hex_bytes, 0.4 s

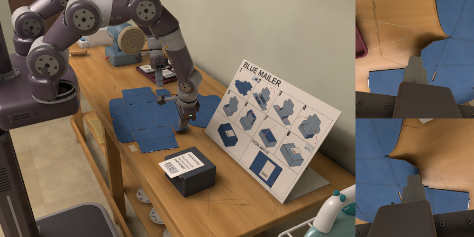R 20 683 1088, -9 94 33, 26 35 -90, 0. L -78 683 1424, 10 94 -33, 26 -35 -90, 0. Base. Camera 724, 0 52 86, 100 0 0

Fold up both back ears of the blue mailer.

7F68C78E58357E57FCFF07F97448D67CF80A803FF0800800800
